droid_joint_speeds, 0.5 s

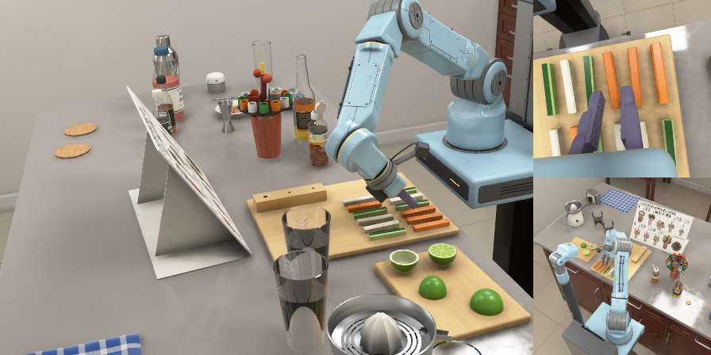R joints -27 52 20 81 -19 97 8, 413 371 58, -65 -2 -76, -3 100 0, 21. Torso joints 576. Base. Camera 930 1490 714, -18 -89 -43, -97 23 -8

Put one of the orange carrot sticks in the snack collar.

[0.02, 0.05, -0.02, 0.04, 0.03, -0.12, -0.01, 0.88, 0.000, 0.000, 0.000, 0.000]
